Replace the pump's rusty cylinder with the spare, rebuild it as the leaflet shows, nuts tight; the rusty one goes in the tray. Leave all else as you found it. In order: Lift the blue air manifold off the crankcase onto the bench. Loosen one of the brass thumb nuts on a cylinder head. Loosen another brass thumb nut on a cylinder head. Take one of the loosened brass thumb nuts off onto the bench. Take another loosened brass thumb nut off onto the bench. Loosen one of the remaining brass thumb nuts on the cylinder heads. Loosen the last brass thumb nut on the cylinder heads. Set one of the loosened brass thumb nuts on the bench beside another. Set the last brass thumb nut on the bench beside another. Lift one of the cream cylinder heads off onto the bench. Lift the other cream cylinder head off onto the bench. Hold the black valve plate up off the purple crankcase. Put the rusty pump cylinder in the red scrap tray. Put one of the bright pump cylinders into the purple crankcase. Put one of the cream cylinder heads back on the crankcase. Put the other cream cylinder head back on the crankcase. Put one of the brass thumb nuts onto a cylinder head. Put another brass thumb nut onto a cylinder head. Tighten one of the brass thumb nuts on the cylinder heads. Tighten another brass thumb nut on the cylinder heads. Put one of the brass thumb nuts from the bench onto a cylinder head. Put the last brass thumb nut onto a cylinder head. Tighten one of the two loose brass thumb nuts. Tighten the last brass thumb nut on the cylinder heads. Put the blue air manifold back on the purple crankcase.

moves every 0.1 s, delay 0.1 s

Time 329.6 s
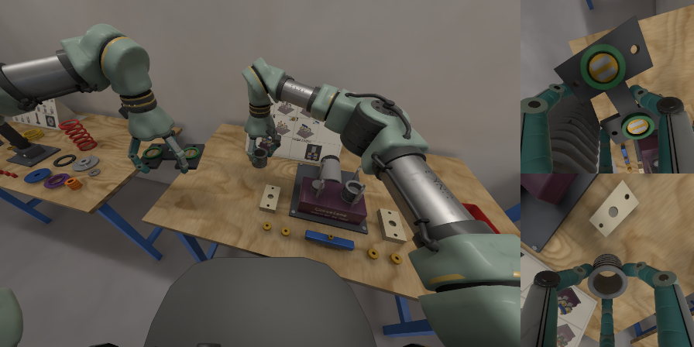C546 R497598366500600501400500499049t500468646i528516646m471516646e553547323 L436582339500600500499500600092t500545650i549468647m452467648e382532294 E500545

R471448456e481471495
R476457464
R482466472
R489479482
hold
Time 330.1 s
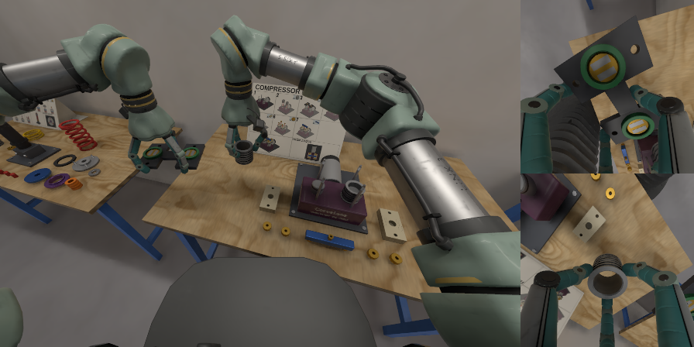C545 R486579351500600501400500499049t500468646i528516646m471516646e548536321 L436582339500600500499500600092t500545650i549468647m452467648e383532294 E500545

hold
hold
hold
B500499499
B499493490
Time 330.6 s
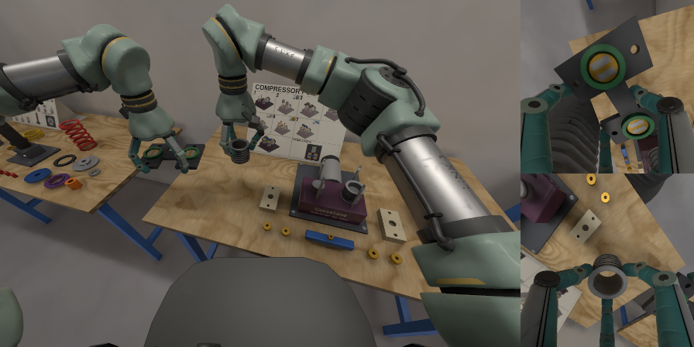C545 R484577348500600500400500499049t500468646i528516646m471516646e547534320 L436582339500600500499500600092t500545650i549468647m452467648e383532294 E500545

B498481473
B495469455
B494460442
B493455436
B493456438
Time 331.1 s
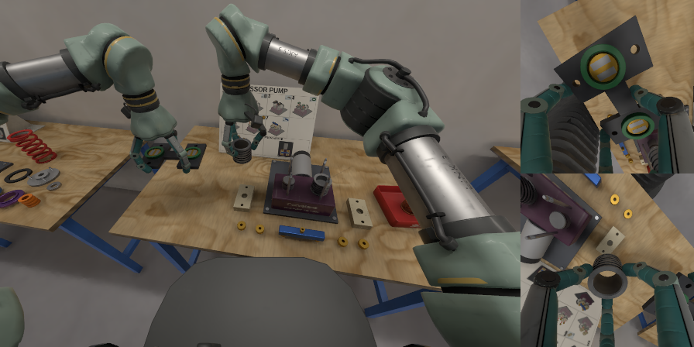C546 R486577348500600500400500499049t500468646i528516646m471516646e545535321 L438582339500600500499500600092t500545650i549468647m452467648e380532292 E500545

B494463448
B496475463
R493498497 B498488482
hold
hold
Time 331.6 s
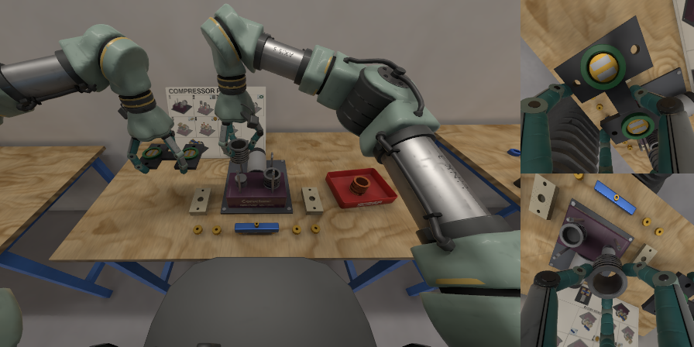C545 R483577348499600500400499499049t500468646i528516646m471516646e544534321 L435582339500600500499500600092t500545650i549468647m452467648e380532294 E500545

hold
hold
hold
hold
hold
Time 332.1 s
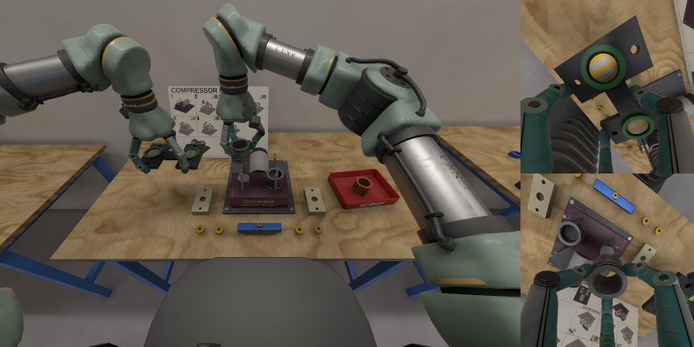C545 R485577348500600500400500499049t500468646i528516646m471516646e547534320 L436582339500600500499500600092t500545650i549468647m452467648e382532294 E500545

hold
hold
hold
hold
R504507498
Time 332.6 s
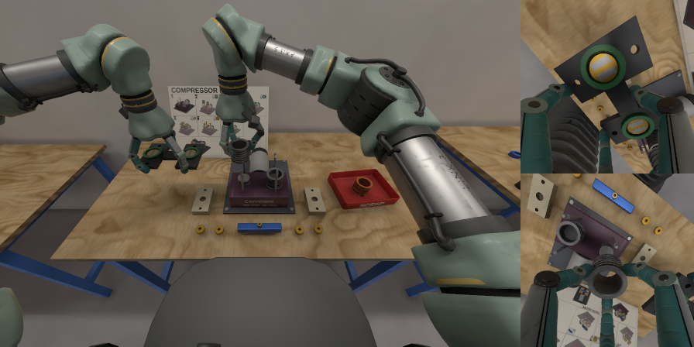C545 R484577348500600500400500499049t500468646i528516646m471516646e547534320 L436582339500600500499500600092t500545650i549468647m452467648e383532294 E500545

R505517498
R504531499
R503539499
R502541499
R501536498
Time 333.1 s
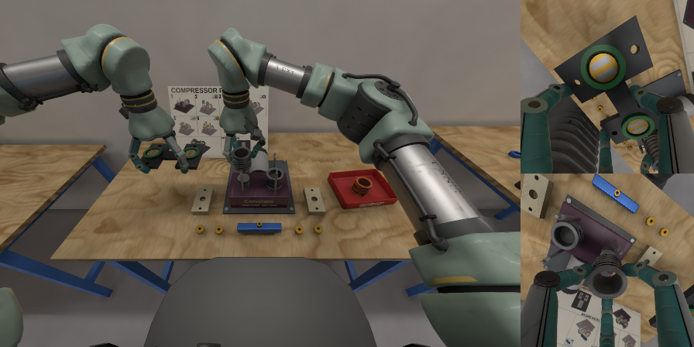C545 R485586348500600500400500499049t500468646i528516646m471516646e549540322 L436582339500600500499500600092t500545650i549468647m452467648e383532294 E500545

R501524498
hold
hold
hold
hold
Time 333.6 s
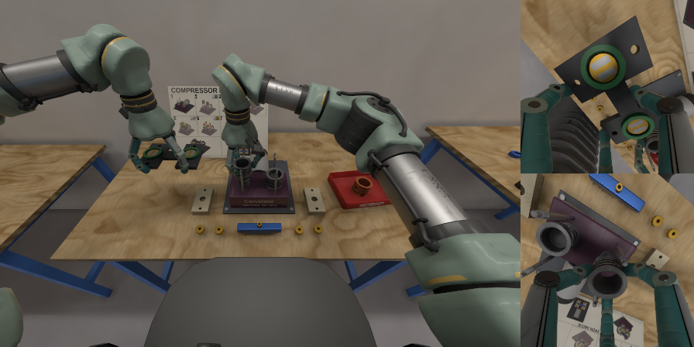C545 R485594348500600500400500499049t500468646i528516646m471516646e550547323 L436582339500600500499500600092t500545650i549468647m452467648e383532294 E500545

hold
R501504499
R500509500
R500513500
R500513499
R501512498
R501512498
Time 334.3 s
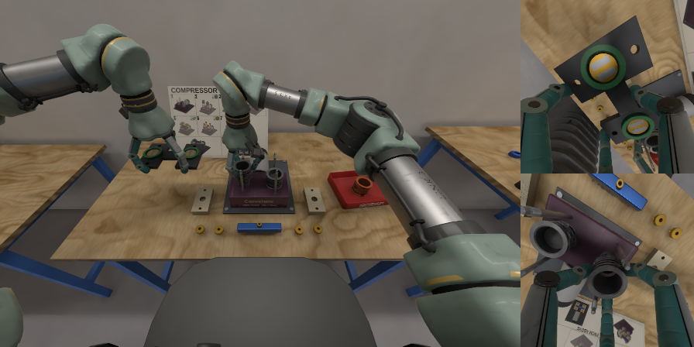C545 R485598349500600500400500499049t500468646i528516646m471516646e550550323 L436582339500600500499500600092t500545650i549468647m452467648e383532294 E500545

R502514499
R501516499
R501517499
R501515499
hold
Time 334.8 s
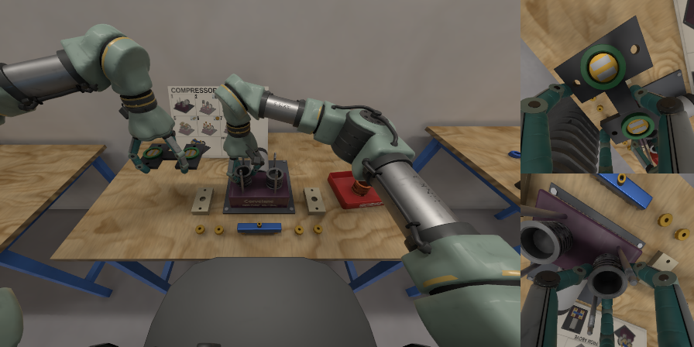C545 R485604349500600500400500499049t500468646i528516646m471516646e550554323 L436582339500600500499500600092t500545650i549468647m452467648e383532294 E500545

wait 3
Rt500511497i487492496m515492495 L501497499
Rt500504499i495497499m505497499
Rt500499500i501500500m499500500 L501496499
R501498499t500498500i502501500m498501500
R501487499t500497500i502502500m497501500
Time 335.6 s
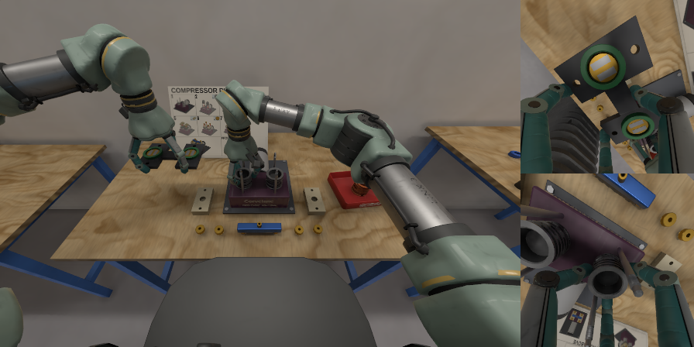C545 R485606349500600500400500499052t500467646i530517646m470517646e550555323 L436582339500600500499500600092t500545650i549468647m452467648e383532295 E500545

R501472498t500496500i503502500m497502500
R501455498t500488500i511507500m490506500
R502445498t500486500i512507500m488507500
R504442498 L501498498
R508447498500497500500i505503500 L503499498
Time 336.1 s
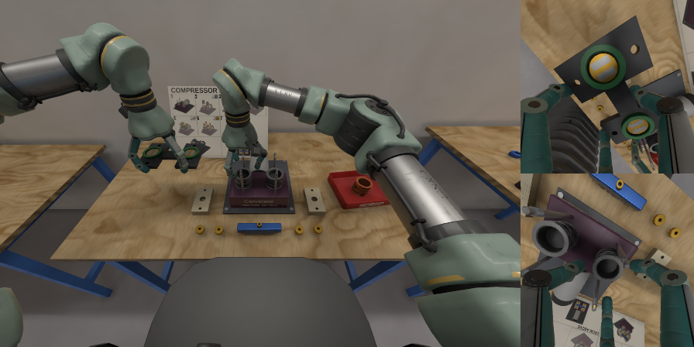C545 R485594349500600500400500499077t500453646i541523646m460523646e550548323 L436582339500600500499500600092t500545650i549468647m452467648e383532294 E500545

R522461497500490500500 L511499499
R540476497500481500500t500499501 L522499500
R561489497500470500500e556494496 L538498501
R578495497500462500500 L552498501
R588498496500457500500 L564498501
